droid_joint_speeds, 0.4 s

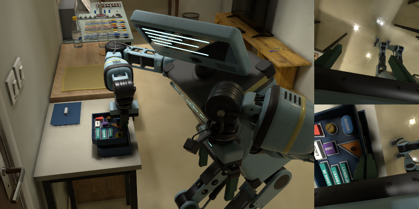R joints 124 51 -95 136 -89 102 7, 354 -241 871, -4 -25 -97, -98 21 -1, 4. L joints 47 116 19 128 132 -99 42, 297 361 1095, 0 0 -100, 0 -100 0, 110. Torso joints 347. Base. Camera 636 839 1641, -32 -80 -52, -93 37 0

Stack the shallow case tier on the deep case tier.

[-0.06, -0.02, -0.03, 0.11, -0.06, 0.00, 0.13, 1.00, 0.00, 0.00, 0.00, 0.00, 0.00, 0.00, 0.00, 0.00, 0.000, 0.000, 0.000, 0.000]
